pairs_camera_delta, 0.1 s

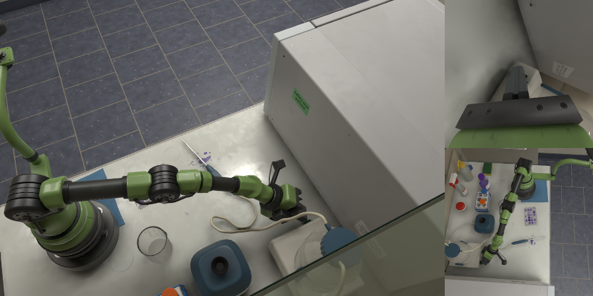R 204 168 812, 78 44 45, 62 -47 -63, 0. Camera 844, -3 -51 -86

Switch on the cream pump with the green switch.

position x=-10 y=-10 z=+3 rotation rx=-1.0 ry=-3.0 rz=+0.7 grip=+1
